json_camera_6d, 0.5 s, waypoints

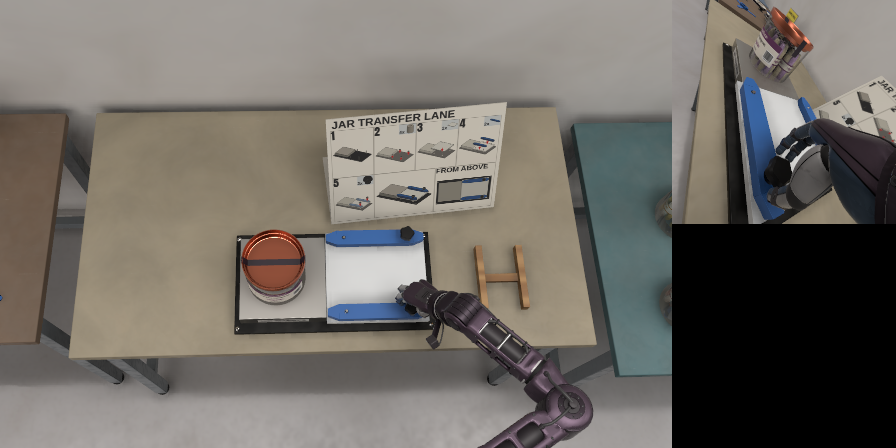R 172 191 1575, -4 37 93, -73 -64 23, 38, tips 7 13 104, 21 63 106, 3 63 105, -9 35 48, -18 35 43. Base. Camera 1608, 3 -38 -93
{"arm": {"position": [0.172, 0.191, 1.575], "rotation": [-0.682, 0.671, -0.292, -0.731, -0.644, 0.228], "gripper": 0.038, "thumb": [0.007, 0.013, 0.104], "index": [0.021, 0.063, 0.106], "middle": [0.003, 0.063, 0.105], "ring": [-0.009, 0.035, 0.048], "little": [-0.018, 0.035, 0.043]}, "base": [0.000, 0.000, 0.000]}

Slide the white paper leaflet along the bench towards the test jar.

{"arm": {"position": [0.173, 0.190, 1.576], "rotation": [-0.683, 0.670, -0.291, -0.730, -0.644, 0.229], "gripper": 0.051, "thumb": [0.012, 0.007, 0.105], "index": [0.020, 0.071, 0.105], "middle": [0.005, 0.071, 0.105], "ring": [-0.009, 0.034, 0.053], "little": [-0.017, 0.033, 0.050]}, "base": [0.000, 0.000, 0.000]}
